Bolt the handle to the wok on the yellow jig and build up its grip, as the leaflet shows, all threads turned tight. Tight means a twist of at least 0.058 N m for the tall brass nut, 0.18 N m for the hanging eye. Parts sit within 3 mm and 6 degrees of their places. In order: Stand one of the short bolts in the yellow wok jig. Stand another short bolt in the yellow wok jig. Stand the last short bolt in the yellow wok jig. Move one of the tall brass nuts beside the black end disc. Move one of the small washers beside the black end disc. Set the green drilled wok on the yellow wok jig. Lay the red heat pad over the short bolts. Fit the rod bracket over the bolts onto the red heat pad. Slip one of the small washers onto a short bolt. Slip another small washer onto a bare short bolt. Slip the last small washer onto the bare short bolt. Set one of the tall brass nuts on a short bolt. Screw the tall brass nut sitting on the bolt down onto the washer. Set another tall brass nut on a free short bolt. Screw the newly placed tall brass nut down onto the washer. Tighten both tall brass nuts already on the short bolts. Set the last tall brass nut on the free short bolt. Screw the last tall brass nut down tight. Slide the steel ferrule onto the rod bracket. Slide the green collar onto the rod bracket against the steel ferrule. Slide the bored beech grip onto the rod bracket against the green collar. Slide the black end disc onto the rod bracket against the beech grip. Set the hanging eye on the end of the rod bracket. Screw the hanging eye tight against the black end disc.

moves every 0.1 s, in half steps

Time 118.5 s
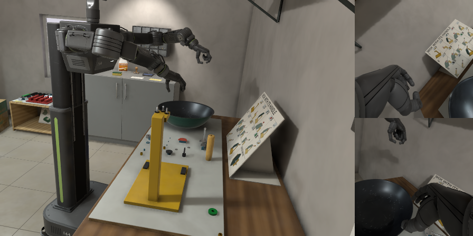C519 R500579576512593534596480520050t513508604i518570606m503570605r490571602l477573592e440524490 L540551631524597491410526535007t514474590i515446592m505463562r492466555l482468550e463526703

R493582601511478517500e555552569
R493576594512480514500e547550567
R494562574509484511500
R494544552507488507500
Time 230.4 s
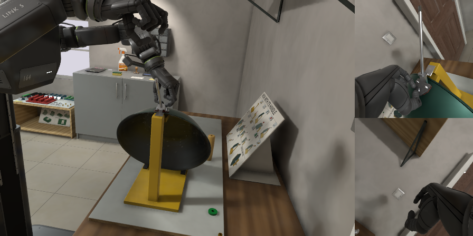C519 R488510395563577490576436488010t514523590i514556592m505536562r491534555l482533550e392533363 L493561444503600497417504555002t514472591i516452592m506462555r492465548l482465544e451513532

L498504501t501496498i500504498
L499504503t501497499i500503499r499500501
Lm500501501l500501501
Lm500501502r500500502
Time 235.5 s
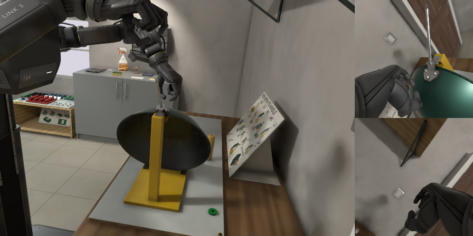C519 R488510395563577491576436488010t514523590i514556592m505536562r491534555l482533550e392533363 L495560456504600497422504562006t515474591i515447592m506464563r492466556l482467550e451512542

L518548620500526500500e488538609
L514558618500526500500e482542606
L510568613500526500500e478546596
L507578608500526500500e476546583
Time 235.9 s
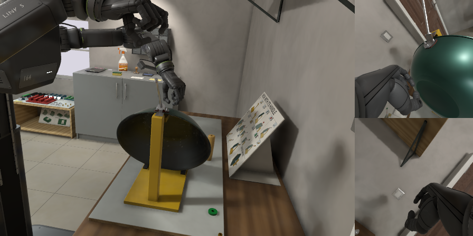C519 R488510395563577491576436488010t514523590i514556592m505536562r491534555l482533550e392533363 L498568473503600497431505572006t515474591i515447592m506464563r492466556l482467550e448518560

L504586603500524500500
L503588599500524500500
L505590595500522500500
L509594593500522500500
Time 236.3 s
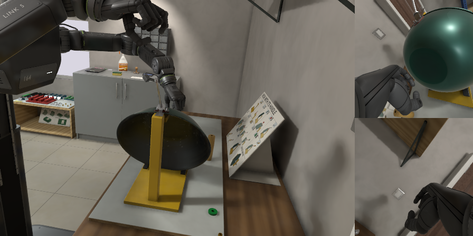C519 R488510395563577491576436488010t514523590i514556592m505536562r491534555l482533550e392533363 L499585492503600496443505582006t515474591i515447592m506464563r492466556l482467550e444527572

L515598588500520500500
L518600584500518500500
L521600582502518499500
L523602581502518499500
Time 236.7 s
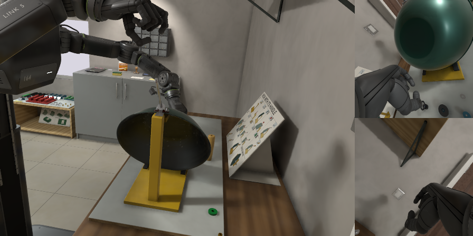C519 R488510395563577490576436488010t514523590i514556592m505536562r491534555l482533550e392533363 L503602506502600496453505588006t515474591i515447592m506464563r492466556l482467550e440537577

L523602581502518499500
L522602579502516499500e493564483
L518596567502514499500e495560474
L514588553501512497500e499556467
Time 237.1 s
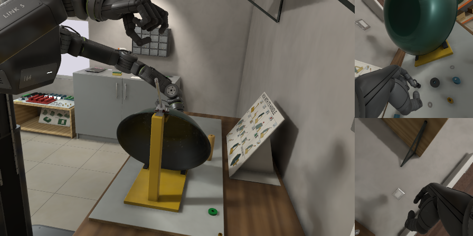C519 R488510395563577490576436488010t514523590i514556592m505536562r491534555l482533550e392533363 L507619519501600496461504592006t515474591i515447592m506464563r492466556l482467550e438548576

L508574533e499548467
L502556518
L500534507
hold
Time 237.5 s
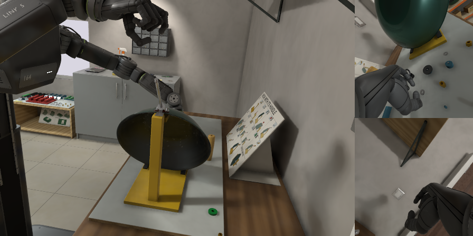C519 R488510395563577490576436488010t514523590i514556592m505536562r491534555l482533550e392533363 L508629522502600496463505593006t515474591i515447592m506464563r492466556l482467550e438555571

L498502501500500500500
L497498499
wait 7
L499498498
hold
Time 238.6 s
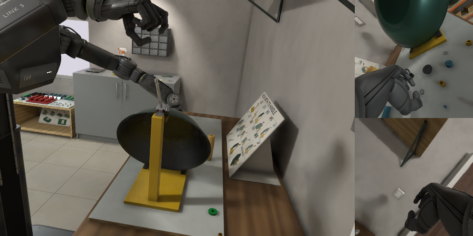C519 R488510395563577490576436488010t514523590i514556592m505536562r491534555l482533550e392533363 L508629522502600496463505593006t515474591i515447592m506464563r492466556l482467550e438555571

hold
L497498499
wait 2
L496512501
L494526499
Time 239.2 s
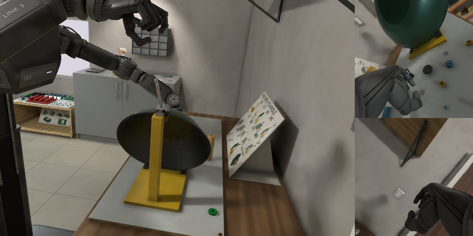C519 R488510395563577490576436488010t514523590i514556592m505536562r491534555l482533550e392533363 L508629522502600496463505593006t515474591i515447592m506464563r492466556l482467550e438556571

L494534499
L497530499
L497520499
L497508499502500499500
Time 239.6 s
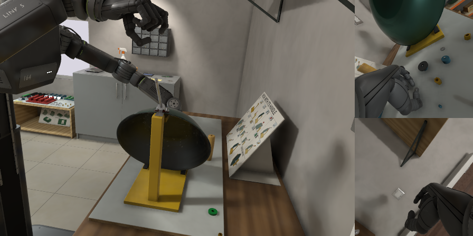C519 R488510395563577490576436488010t514523590i514556592m505536562r491534555l482533550e392533363 L507635521501600495463505593006t515474591i515447592m506464563r492466556l482467550e438559568

hold
hold
Li499501500
Li499501499
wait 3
L498500501
Lt499501499
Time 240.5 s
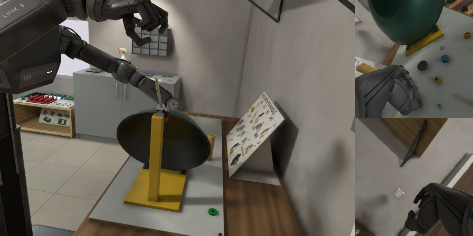C519 R488510395563577490576436488010t514523590i514556592m505536562r491534555l482533550e392533363 L507635521502600496463504593005t515473590i515448591m506464563r492466556l482467550e438559568

hold
Lt499501500
L497498499
Lt500500501
hold
hold
Lt501500500
hold
hold
L497500499
hold
Lt501500501
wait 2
Lt500496500i500504500
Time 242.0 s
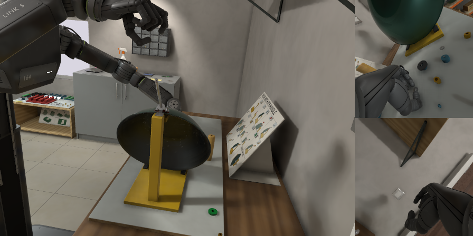C519 R488510395563577490576436488010t514523590i514556592m505536562r491534555l482533550e392533363 L507635521502600496463504593005t515474590i515448591m506464563r492466556l482467550e438559567

hold
Lt500496500i500504500
Lt500497500i500505500
L498500501t500501499i500501499
Lt501498498i501503498m500500498r500500498l500500499
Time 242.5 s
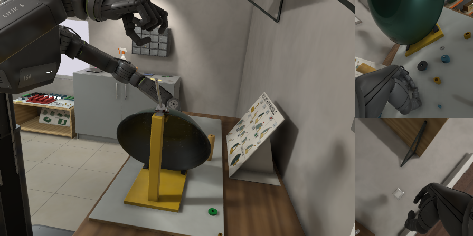C519 R488510395563577490576436488010t514523590i514556592m505536562r491534555l482533550e392533363 L507635521502600496463504593001t514472591i515452592m506464563r492466556l482467550e438559567

Lt501497498m500500497l501500498
Lt501496499i501504499r500500497
Lt500496499m500500497l501500498
Lm500500497r500500498l500500498
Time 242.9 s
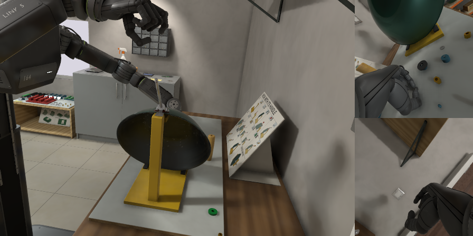C519 R488510395563577490576436488010t514523590i514556592m505536562r491534555l482533550e392533363 L507635521502600496463504593001t515472590i516451592m506464560r492466553l483467548e438559567

Li500504498r500500498l500500498
Lm500500497r500500498l500500498
L498496501
L497478499m500500498r500499498l500499499
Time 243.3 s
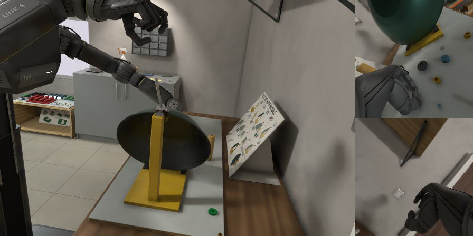C519 R488510395563577490576436488010t514523590i514556592m505536562r491534555l482533550e392533363 L507635521502600496463504593002t515472590i515452592m506463556r492466551l482467546e438559567

L497456495m500499498l500499499
L496428479500502500500t500498499i500503499m500499500
L491408458
L491394436m500500502r499500501l500500501
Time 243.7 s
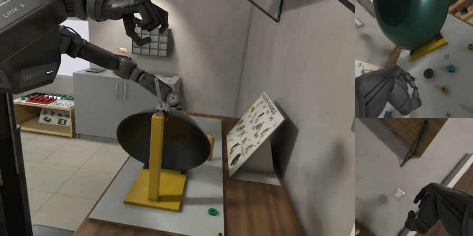C519 R488510395563577490576436488010t514523590i514556592m505536562r491534555l482533550e392533363 L507625518502600496464504593002t515472590i515452592m506463555r492466549l482466545e438554572

L488390421498504501500e522442500
L488392414498504501500t500496499e525438491
L487392412498504501500i501504498
L487392412500504500500t500495498r500499499
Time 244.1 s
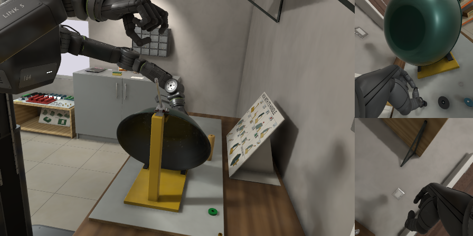C519 R488510395563577490576436488010t514523590i514556592m505536562r491534555l482533550e392533363 L506607504502600496466504594002t514472591i515452592m506463556r491466550l482466546e442543571

L487390412500504500500i501505498m500500499l500500499
L487390412500506500500i501505497m500500498r500499498
L487390412498506501500t501496498i501504498m500500499r500500499
L488390414498508501500t500498500i500502500e524446450
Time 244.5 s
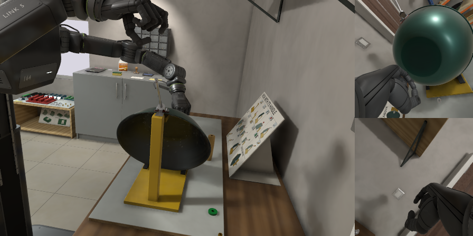C519 R488510395563577490576436488010t514523590i514556592m505536562r491534555l482533550e392533363 L504589489502600496468504595000t515468589i516456590m506463555r491465549l482466545e446535566

L489392418500508500500t500501502i500500502m499501508r500502507l501501505
L491422443500506500500t500498501i500502501
Lt500497501m500500506
L497486495t500496500l500500502
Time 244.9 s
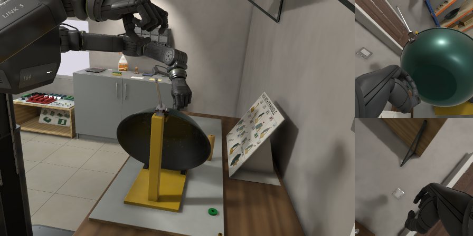C519 R488510395563577490576436488010t514523590i514556592m505536562r491534555l482533550e392533363 L503575478501600496472504596000t515467590i516456592m505464562r492467555l482467549e449527559

Lt500499499
L498498504t500498498i500503498m500500498r500499498l500500499
Lm500500497r500500498l500500498
Lm500500498
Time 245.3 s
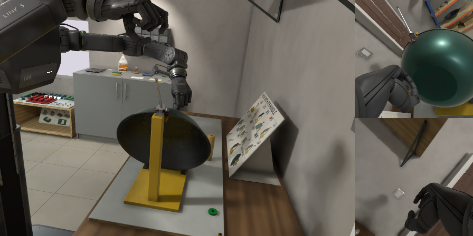C519 R488510395563577490576436488010t514523590i514556592m505536562r491534555l482533550e392533363 L503574478501600496472504596000t514466590i516457591m506464561r491466554l482467549e449527559

L497510509500496500500t500499499i500501499
L496528519500488500500t500503500i499495500m500500501l501500501
L498554540500482500500t500507501i499490501m500500502r500500501
L498576559500476500500t501508501i499490501
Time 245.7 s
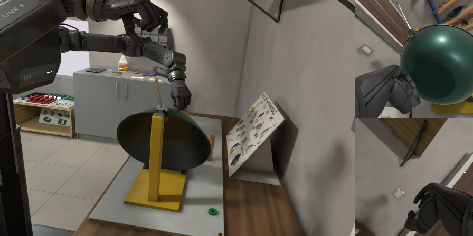C519 R488510395563577491576436488010t514523590i514556592m505536562r491534555l482533550e392533363 L503578481501600496467504594000t514469590i516453591m506463561r492467554l482467549e448528562

L502592575500476500500t500506500r500500501l500500501
L507598587499480498500t500503500e476540547
L507604582499484498500e478544536
L503612573500486500500e481546525
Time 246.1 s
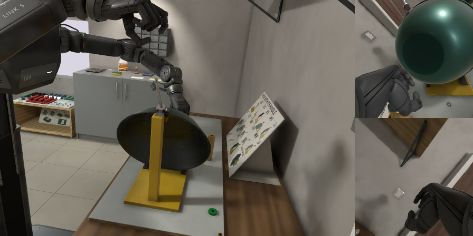C519 R488510395563577490576436488010t514523590i514556592m505536562r491534555l482533550e392533363 L504594494502600496455505589007t514475590i515446592m506463562r492467555l482467550e444535570

L489618538500482500500
L478620500500480500500
L471614471502480499500
L469604461500482500500
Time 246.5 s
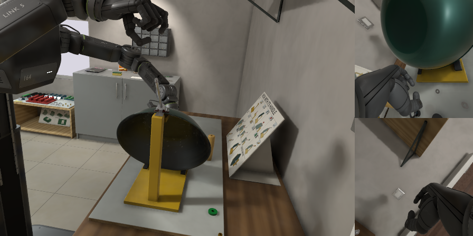C519 R488510395563577490576436488010t514523590i514556592m505536562r491534555l482533550e392533363 L502615497502600496446504584007t514475591i515446592m506463562r492467555l482467550e443543569

L476586468499486498500
L485568481499492498500
L493544493
L494522499
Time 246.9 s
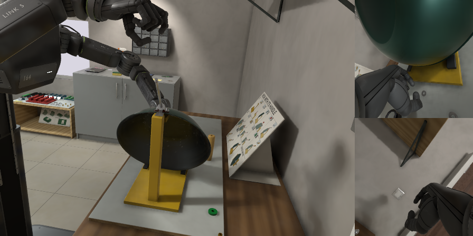C519 R488510395563577490576436488010t514523590i514556592m505536562r491534555l482533550e392533363 L499628493503600496441505580007t514475591i515446592m506463562r492467555l482467550e443549564

hold
hold
hold
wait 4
L497512499e504502488
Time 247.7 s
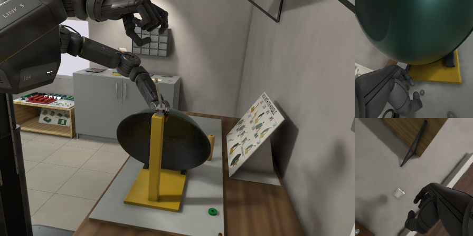C519 R488510395563577490576436488010t514523590i514556592m505536562r491534555l482533550e392533363 L499629493503600496441505580007t514475591i515446592m506463562r492467555l482467550e443550564

L497526499
L497534499
L497530502
L496520501
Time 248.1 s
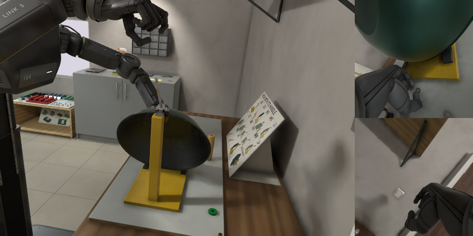C519 R488510395563577490576436488010t514523590i514556592m505536562r491534555l482533550e392533363 L499634492503600496441505580007t514475591i515446592m506463562r492467555l482467550e443552562

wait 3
L498498501
hold
L498500501
hold
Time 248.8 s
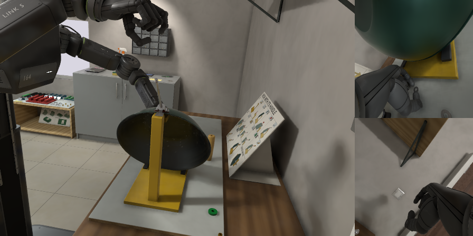C519 R488510395563577490576436488010t514523590i514556592m505536562r491534555l482533550e392533363 L499635492503600496441505580007t514475590i515446592m506463562r492467555l482467550e443553561

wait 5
Lt500495500i500505500
hold
Li500505500
Li501505500
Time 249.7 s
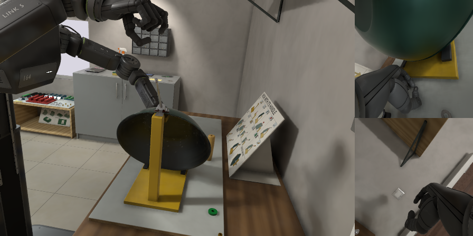C519 R488510395563577490576436488010t514523590i514556592m505536562r491534555l482533550e392533363 L499635492503600496441505580001t514471590i515450592m506463562r492467555l482467550e443553561

Lt500502500i500501500
Lt501499498i501503498m500500499r500499499l500500499
Lt501498498i501503498m500500497r500500497l500500498
Lt501496498i501505498l501500498
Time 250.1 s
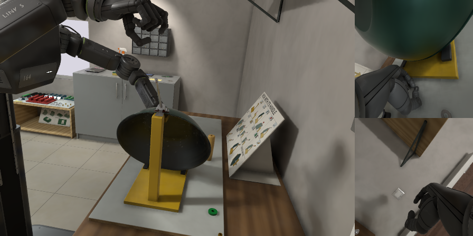C519 R488510395563577490576436488010t514523590i514556592m505536562r491534555l482533550e392533363 L499635492503600496441505580001t515472590i516451591m506463561r492466554l482467549e443553561

Lt500496499m500500497r500500498l501500498
L496500501m500500497r500500498l501499498
Lt500498499i500503499r500500498l500500498
L497502502t500497499m500500498r500499498l500500498
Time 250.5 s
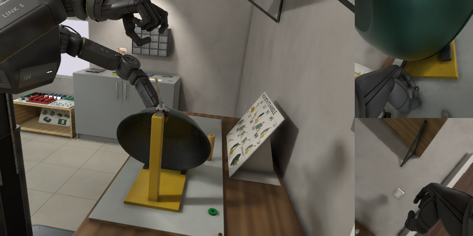C519 R488510395563577490576436488010t514523590i514556592m505536562r491534555l482533550e392533363 L499635492503600496441505580001t515472590i516452592m506463557r492467551l482467546e443553561

Li500504498m500499498l500499499
Lt500496498i501504498r500499499l500499499
L498500501r500499499l500499499
Lm500500499r500499498
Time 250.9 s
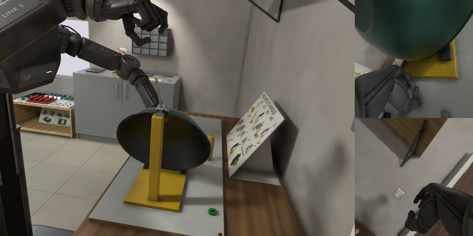C519 R488510395563577490576436488010t514523590i514556592m505536562r491534555l482533550e392533363 L499635492503600496441505580002t515472590i516452591m506462555r492465550l482466545e443553561

Lt500496499
hold
hold
L497480502
L499458506
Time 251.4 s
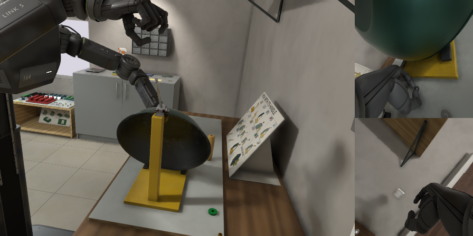C519 R488510395563577490576436488010t514523590i514556592m505536562r491534555l482533550e392533363 L499635492503600496441505580002t515471590i516452592m506463555r492465548l482466544e443553561

L508428519500502500500t500497498
L516406535500504500500t500498499i500502499m500500501r500500501
L525392553500508500500l500500501
L530388564500510500500m500500502r500500502
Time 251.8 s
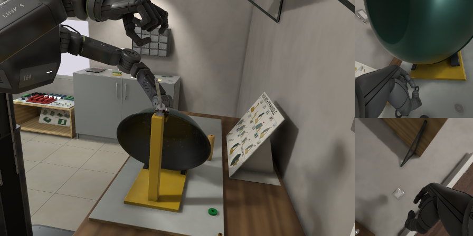C519 R488510395563577491576436488010t514523590i514556592m505536562r491534555l482533550e392533363 L501621497503600497442504582002t514472590i515452591m506463555r492465549l482466545e443545568

L535388568500510500500t500497499i500503499
L534386566500510500500e489456538
L529382543500512500500t501496498e497456521
L518378512500514500500t501495498i501504498m500500499r500500499e504452507
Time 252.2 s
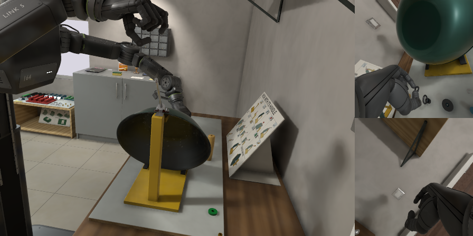C519 R488510395563577490576436488010t514523590i514556592m505536562r491534555l482533550e392533363 L508602508503600496447505585001t514471590i515452592m506463556r492465550l482466545e441538576

L501386468500514500500l500500499e512454489
L488398431500514500500t501496498m500500498r500500498e520456472
L477408407501512502500t500497499i500503499m499500500r500500499e526458459
L475414397501512502500m500500501r500500501l501500501e528458448
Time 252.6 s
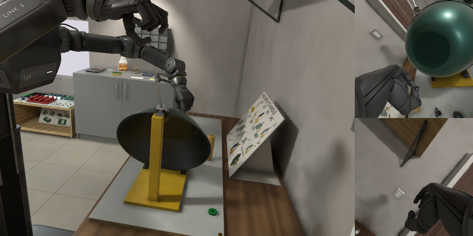C519 R488510395563577490576436488010t514523590i514556592m505536562r491534555l482533550e392533363 L507584499503600496455504589001t514471590i515452592m505463555r492465549l482466544e443530573

L472416393500512500500
L471418392498512501500t501497499
L470420393498512501500
L470420393498512501500
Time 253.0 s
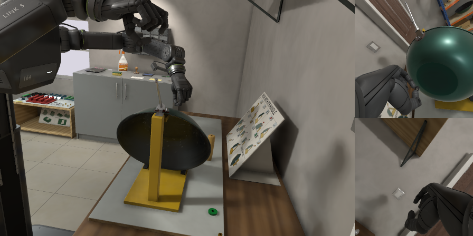C519 R488510395563577490576436488010t514523590i514556592m505536562r491534555l482533550e392533363 L503570481502600496461504592001t514471591i515452592m506463556r492465550l482466546e448523563

L471426387500514500500e521466416
L473434383500514500500e519468406
L476448377499516498500e517474392
L478462373499518498500e512486381
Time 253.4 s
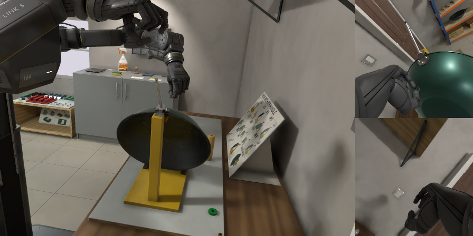C519 R488510395563577490576436488010t514523590i514556592m505536562r491534555l482533550e392533363 L498559461501600496469504595001t515471591i515452592m506463556r492465550l482466546e451517548

L480474376499520498500e506498379
L482488387499518498500e499506383
L487508420499512498500i501504498
L492524455497508499500t500496498
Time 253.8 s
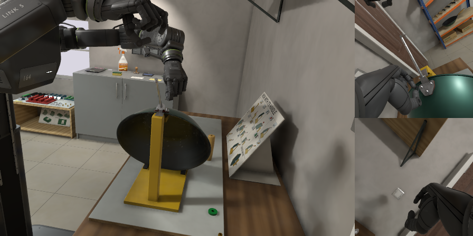C519 R488510395563577490576436488010t514523590i514556592m505536562r491534555l482533550e392533363 L496556441501600496479504598001t515471591i515452592m506463556r492465550l482466546e452517529

L494522484i501505497
L496514498m500500499r500500499l500500499
hold
Li501504498
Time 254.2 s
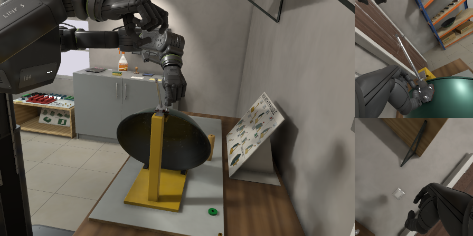C519 R488510395563577490576436488010t514523590i514556592m505536562r491534555l482533550e392533363 L495559439501600495480505598001t514471591i515452592m506463556r492465550l482466545e452520526

Lm500500501
Lr500500501l500500501
hold
hold
hold
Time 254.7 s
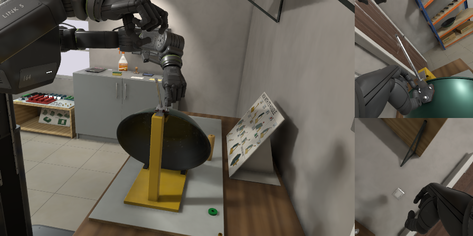C519 R488510395563577490576436488010t514523590i514556592m505536562r491534555l482533550e392533363 L495559439501600495480505598001t514471591i516452592m506463556r492465550l482466546e452520526

hold
hold
L496498505
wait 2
L498498504
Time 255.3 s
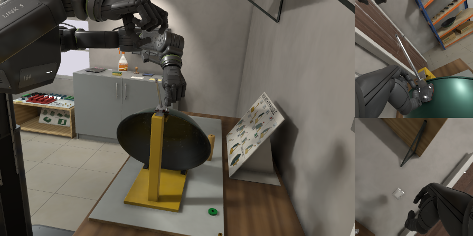C519 R488510395563577490576436488010t514523590i514556592m505536562r491534555l482533550e392533363 L495559439501600495480505598001t514471591i516452592m506463556r492465550l482466546e452520527

hold
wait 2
L502502503
L505506504
L504506502
